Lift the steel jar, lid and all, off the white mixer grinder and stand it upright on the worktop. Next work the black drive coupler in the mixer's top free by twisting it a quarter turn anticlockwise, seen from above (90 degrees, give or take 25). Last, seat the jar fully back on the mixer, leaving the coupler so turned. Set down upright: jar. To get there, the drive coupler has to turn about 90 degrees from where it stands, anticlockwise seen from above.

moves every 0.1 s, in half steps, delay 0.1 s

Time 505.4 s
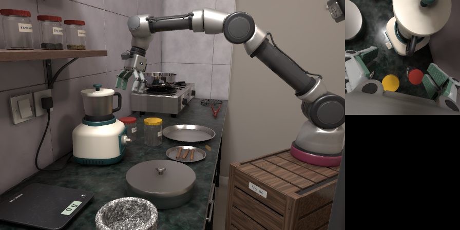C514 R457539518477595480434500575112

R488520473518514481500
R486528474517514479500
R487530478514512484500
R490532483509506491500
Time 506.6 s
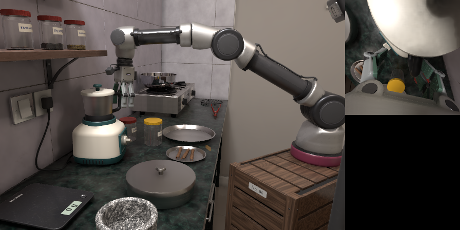C514 R452550512492600495444500583077

R504496499500500500460
R504496499500500500465
hold
hold
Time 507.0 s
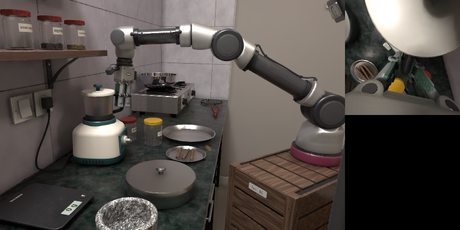C514 R452550512493600495444500583011

hold
hold
R504482497498500500497
R504468497498500500505
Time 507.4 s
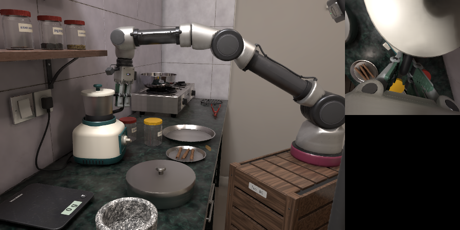C514 R452550512493600496444500583011

R504454499
R502448500
R502456500
R502466500
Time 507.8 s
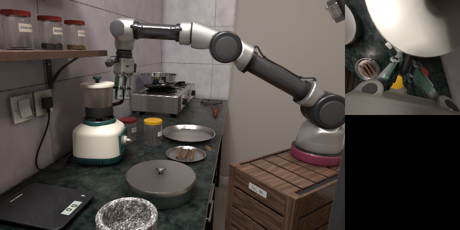C514 R452542512493600495444500583011

R502478500
hold
hold
R502492500
hold
